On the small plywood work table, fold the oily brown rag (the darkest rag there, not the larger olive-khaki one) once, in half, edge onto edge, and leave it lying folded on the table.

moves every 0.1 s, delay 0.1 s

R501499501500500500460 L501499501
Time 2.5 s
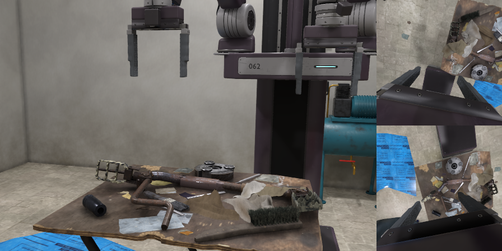C510 R482510470500600500597500476110e512419521 L580520469500600500403500524110e606409509

R505503497501493501460
R510510492502482503460
R516518486503471505461
R522523481504462507500
R524526478504457508500
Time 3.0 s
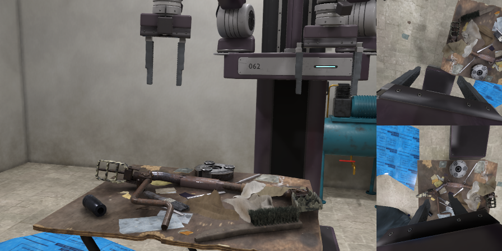C510 R488518464493600504599507515032e516423515 L580520469500600500403500524110e606409509

R524527477504455507500
R524527477504455507500
R524527477504455507500
R524528477504455507500
R524528477503456507500
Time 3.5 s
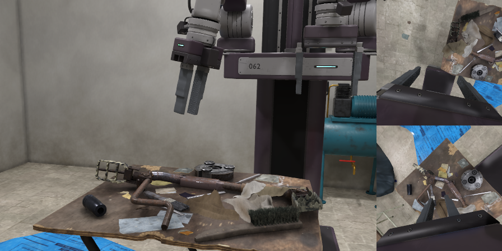C510 R501533452478597500553512584032e526433505 L580520469500600500403500524110e606409509

R524528477503456508500
R523529477504455508500
R523530478504455507500
R523531478504455507500
R519528481503461506500
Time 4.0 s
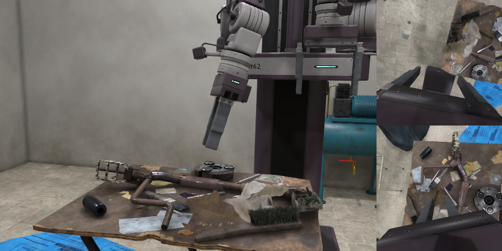C510 R513549439471594485472506596032e535445499 L580520469500600500403500524110e606409509

R514522487502470504500
R508513493501482503500
R503504497500493501500
hold
R499499501
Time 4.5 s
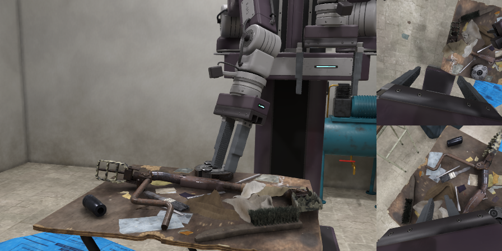C510 R517556435472594479444502583032e537450497 L580520469500600500403500524110e606409509

hold
R496503499500498499500
R491510495502494497500
R487515493504492496500
R486516493505492496500
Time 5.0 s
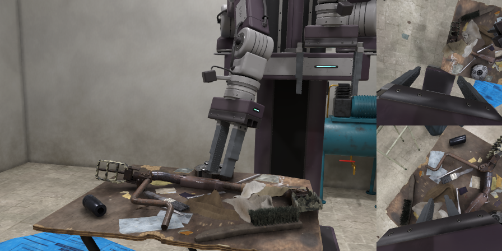C510 R514560433476595480439501579032e533455496 L580520469500600500403500524110e606409509

R487519492504494496500
R487525490502497498500
R489525492501499499500
R493519495
R497512497500500500500
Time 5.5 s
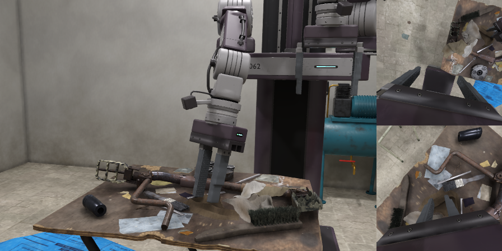C510 R508572429482597484435500576032e528477496 L580520469500600500403500524110e606409509

R500508499
R501504501
R500501501
hold
hold
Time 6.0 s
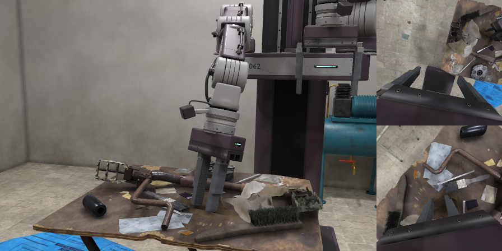C510 R508574429481597484435500576032e528483498 L580520469500600500403500524110e606409509

hold
hold
hold
R501498502
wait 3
R500500501
R500501501
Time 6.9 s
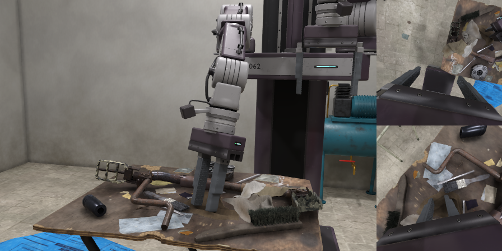C510 R508574429481597484435500576032e528483497 L580520469500600500403500524110e606409509

R500501501
hold
hold
hold
hold
R501499502500500500490
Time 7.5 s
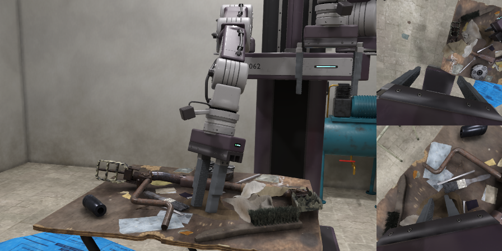C510 R508575429481597484435500576032e528484498 L580520469500600500403500524110e606409509

R501499502500500500490
R501499501500500500490
R500499501500500500490
R500499501500500500490
R500499501500500500490
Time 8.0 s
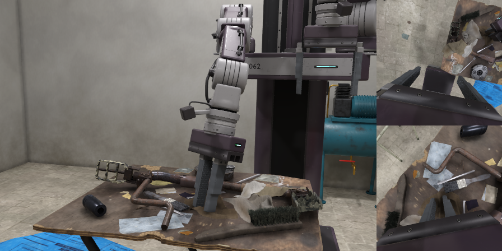C510 R508575429482597484435500576021e529484498 L580520469500600500403500524110e606409509

R500499501500500500490
R500499501499500500494
R500499501499500500494
R501499502500500500495
hold
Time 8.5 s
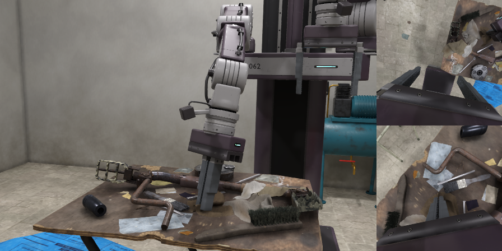C510 R508575429482597484435500576003e528483498 L580520469500600500403500524110e606409509

hold
R500499501
hold
R500497501
R500493501
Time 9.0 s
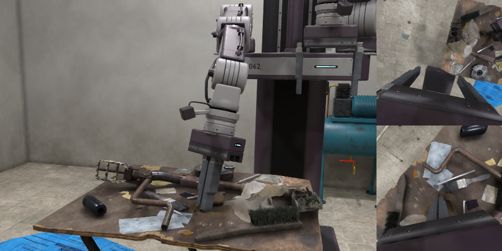C510 R508575429482597484435500576002e528483498 L580520469500600500403500524110e606409509

R500492501500500500530
hold
hold
hold
hold
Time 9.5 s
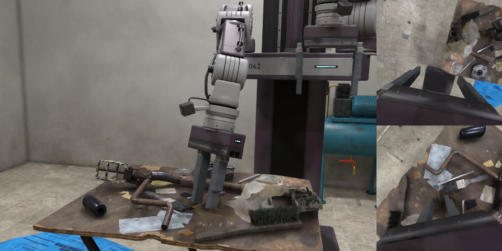C510 R508573429482597484435500576032e528480497 L580520469500600500403500524110e606409509

hold
R502494502
R505486503
R509486505
R512493507
R510503506
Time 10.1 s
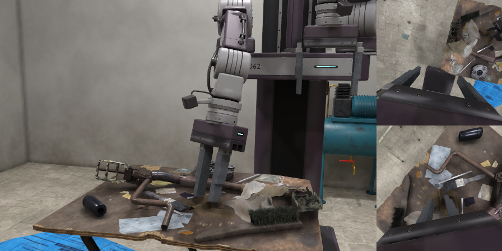C510 R510569430482597484435500576032e530470496 L580520469500600500403500524110e606409509

R506511504
R502515503
R500512501
R500508501
hold
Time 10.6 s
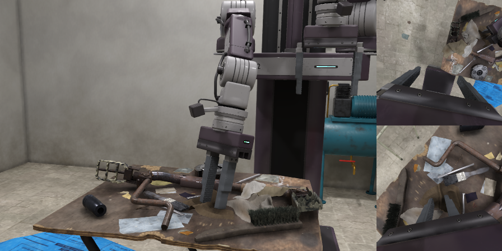C510 R512575431482597484435500576032e531476496 L580520469500600500403500524110e606409509

hold
L500500500
hold
R500500501500500500490
R500500501500500500490
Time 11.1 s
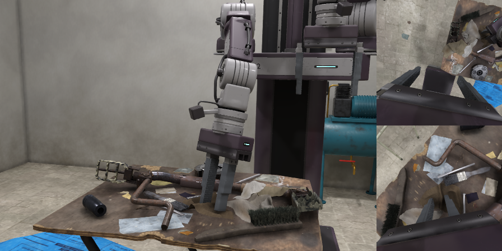C510 R512575431482597484435500576032e531476496 L580520469500600500403500524110e606409509

R500501501500500500490
R500501501500500500490
R500500501500500500490
R500500501500500500491
R500501501500500500494
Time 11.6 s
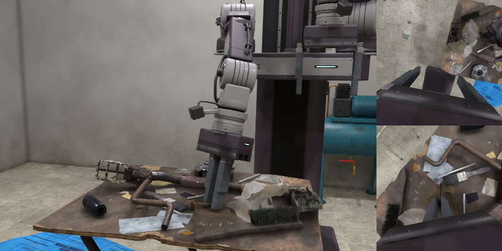C510 R512575431482597484435500576009e531476496 L580520469500600500403500524110e606409509

R500500502500500500495
hold
hold
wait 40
R501497501499500499500
R501490501497499496500
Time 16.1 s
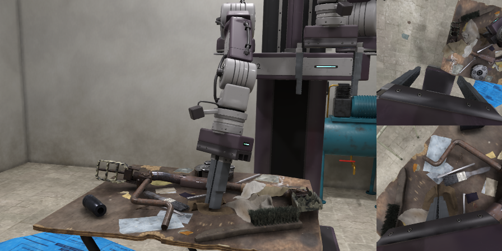C510 R512575431482597484435500576002e530475496 L580520469500600500403500524110e606409509

R500481500495502494500
R500473500494507492500
R500469501494509490500
R500469501494508489500
R501472499494515487500
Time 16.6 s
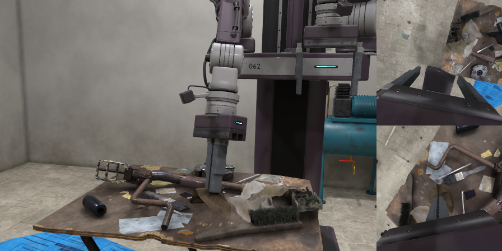C510 R512563431493597476443516580002e525456497 L580520469500600500403500524110e606409509

R501477497494529483500
R502483496495539479500
R502488495496543476500
R502493494498543475500
R503497493499541474500
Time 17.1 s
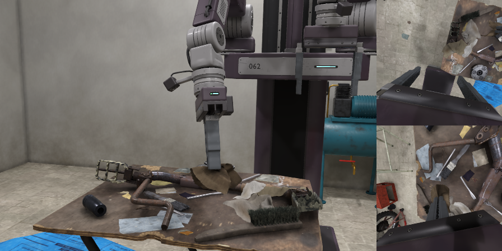C510 R513554429509593465508534594002e519450500 L580520469500600500403500524110e606409509

R503499493500540473500
R502500493501540472500
R502499493503539471500
R503500493504538470500
R503499492505537469500
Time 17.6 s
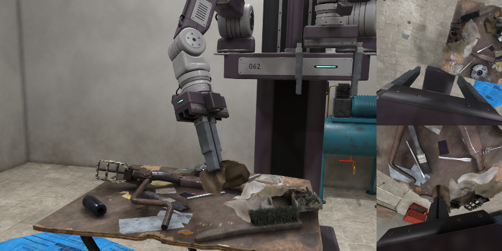C510 R514554425526586455581506558002e513455501 L580520469500600500403500524110e606409509

R503500492507536467500
R503499491508535466500
R503499491510534466500
R503500491511532465500
R503502491512531464500
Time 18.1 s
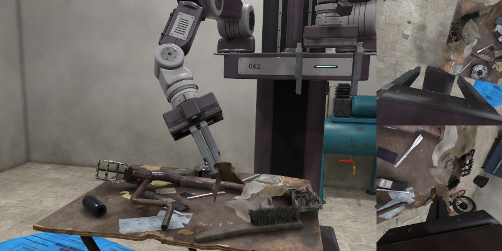C510 R515554419542573445585447495002e507466502 L580520469500600500403500524110e606409509

R503503492512528466500
R502504493510522469500
R502503495506514477500
R502502499502506489500
R501500501500502497500
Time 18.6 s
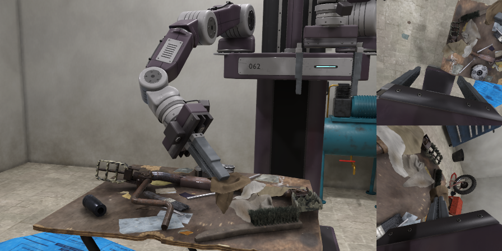C510 R516556416554558439539419457002e505482505 L580520469500600500403500524110e606409509

hold
hold
hold
R500507501
R499516503
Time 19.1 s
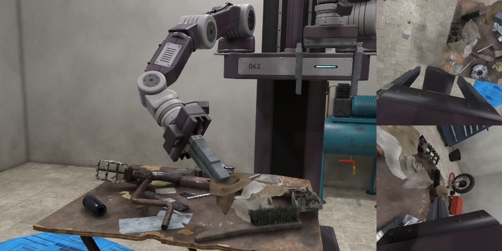C510 R516558416554557438538418457002e505484505 L580520469500600500403500524110e606409509

R497519507501500501500
R495518512502500502500
R494516515504500504500
R493514517507500506500
R492512518509500508500
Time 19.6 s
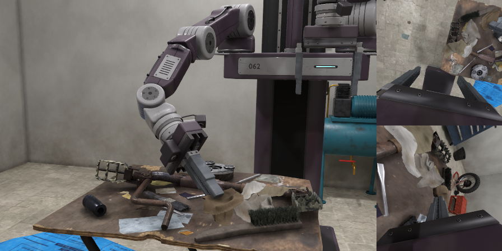C510 R513567422551564442542423452002e504486507 L580520469500600500403500524110e606409509

R492511519510500509500
R493509517511500509500
R494507513510500509500
R497503508
R500500504502500502500
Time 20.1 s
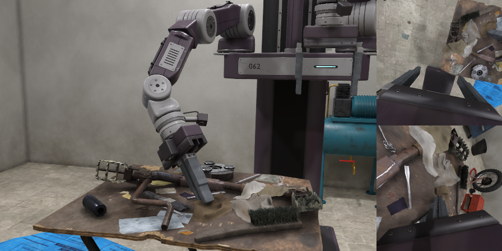C510 R510572429541578453552438441002e505477504 L580520469500600500403500524110e606409509

R500499501
hold
R501499501
hold
hold
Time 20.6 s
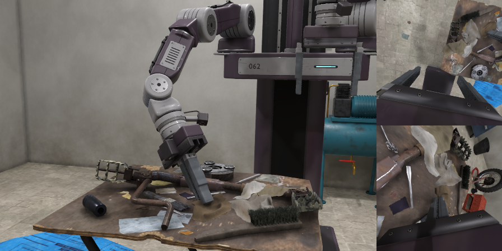C510 R510572429540579453552438441002e505477504 L580520469500600500403500524110e606409509

R501499501500500500512
hold
hold
hold
R500498501
R497491506
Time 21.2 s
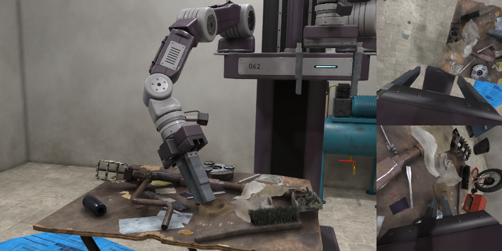C510 R510572429540579453552438441014e505477504 L580520469500600500403500524110e606409509

R493482510
R491473512502500502500
R491467511505500504540
R491461508507500506540
R492459506508500506540
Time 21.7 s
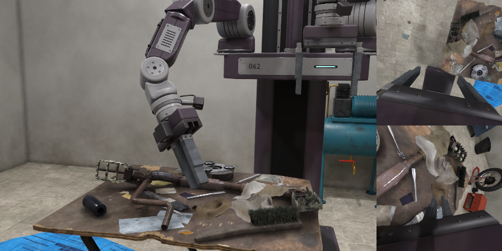C510 R505560434537582457554443438014e503459505 L580520469500600500403500524110e606409509

R494464503508500506540
R497472501507500506510
R499483500505499504500
hold
hold
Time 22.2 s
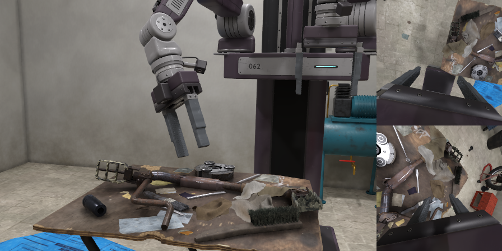C510 R503546435529589466559455432060e507450505 L580520469500600500403500524110e606409509

hold
hold
hold
hold
hold
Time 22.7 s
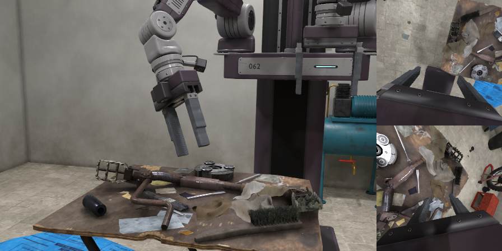C510 R503546435529589466559455433060e507450505 L580520469500600500403500524110e606409509

hold
hold
hold
hold
hold
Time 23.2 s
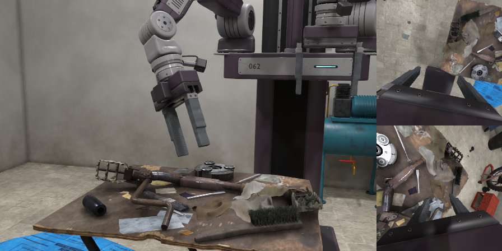C510 R503546434529589466559455433060e507450505 L580520469500600500403500524110e606409509

done
